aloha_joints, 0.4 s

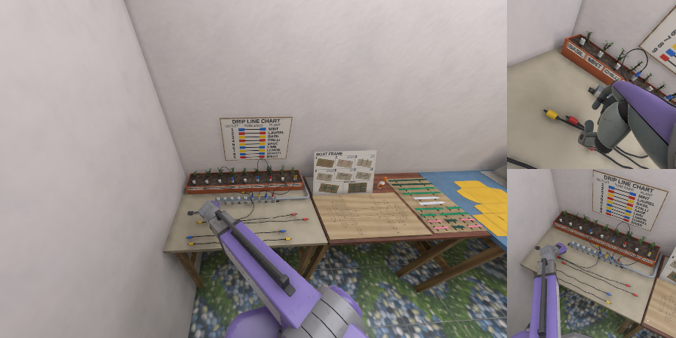R joints -27 76 73 -24 -44 53, 648 265 74, 3 13 -99, 98 -18 1, 9, tips 18 28 104, 18 67 105, 6 36 87, -8 31 78, -18 32 70. Torso joints 704. Base. Camera 39 153 893, 74 -17 -64, -23 -97 0
[-0.470, 1.327, 0.073, -0.420, -0.761, 0.921, 0.10, 0.018, 0.028, 0.104, 0.018, 0.067, 0.105, 0.006, 0.036, 0.087, -0.008, 0.031, 0.078, -0.018, 0.032, 0.070, 0.704, 0.000, 0.000, 0.000]

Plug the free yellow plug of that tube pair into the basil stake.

[-0.478, 1.249, 0.093, -0.267, -0.557, 0.925, 0.10, 0.018, 0.027, 0.104, 0.018, 0.067, 0.105, 0.006, 0.037, 0.087, -0.008, 0.031, 0.078, -0.018, 0.032, 0.071, 0.704, 0.000, 0.000, 0.000]
